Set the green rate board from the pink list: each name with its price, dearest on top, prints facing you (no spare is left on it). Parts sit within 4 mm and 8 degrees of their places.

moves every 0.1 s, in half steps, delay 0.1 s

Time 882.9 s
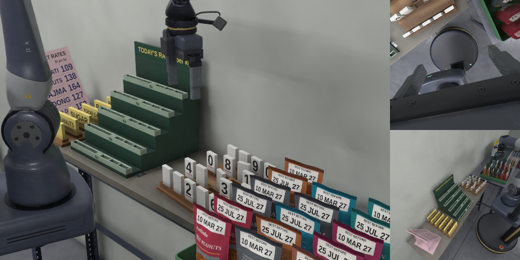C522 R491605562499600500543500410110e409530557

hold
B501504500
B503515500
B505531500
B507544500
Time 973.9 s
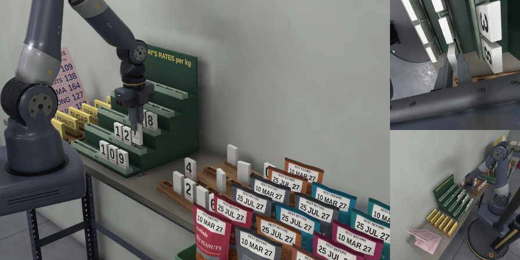C522 R453663652499600499574501567011e417535620

R502510498
R502510498
R500510498
R500510498
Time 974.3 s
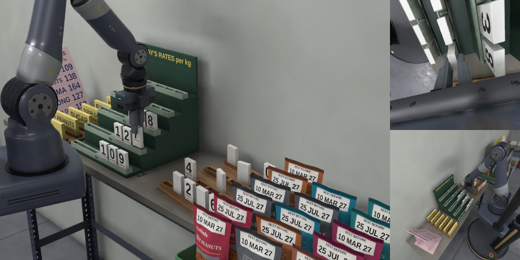C522 R454665652499600500573500568011e419536621

R500510498
R500510498
R500510498
R500510498
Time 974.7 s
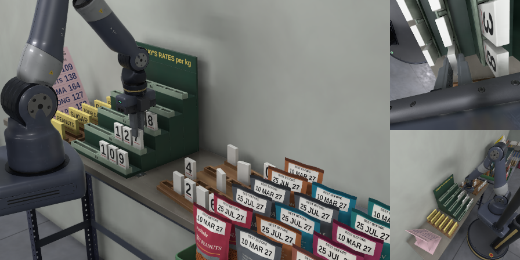C522 R454668652499600500573500568011e420537623

R500510498
R500508498
hold
hold
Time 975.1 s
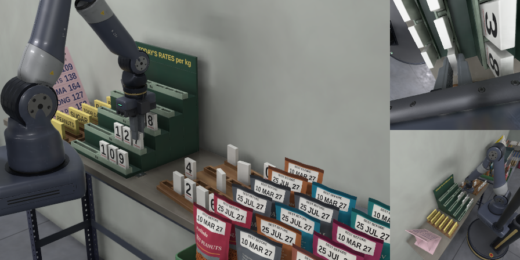C522 R454670652499600500573500568011e422538624

R500500498
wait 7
R500500498500500500516
hold
hold
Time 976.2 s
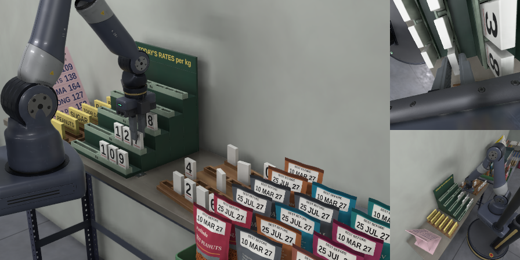C522 R454670652499600500573501568025e422538624

hold
R500496500
R500484498
R505472491
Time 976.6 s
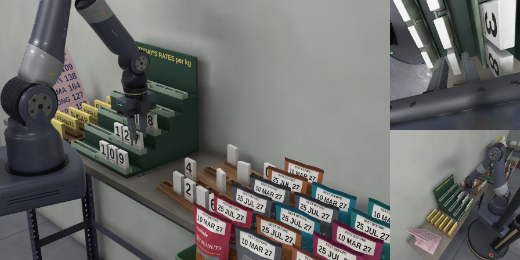C522 R454669652499600500573501568027e422538624

R524472471
R546478453
R569490444500498500500
R588500442500496498500
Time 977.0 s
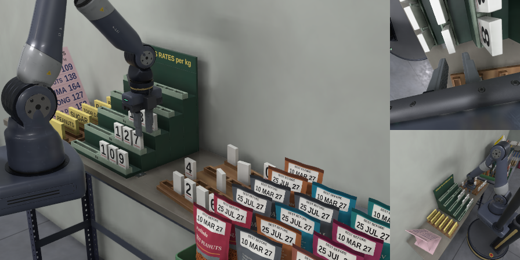C522 R463664643499600501573500569027e422536617

R597512449498494498500
R600516458498494500500
R603520466498494500500
R605520469500492498500
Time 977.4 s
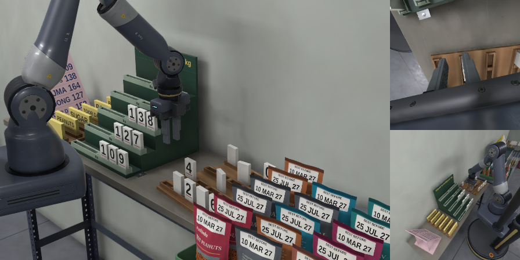C522 R485667634499600500570501572027e436542616

R605518469500492498500
R605516467498492498500
R603512464498494498500
R601510462500494498500
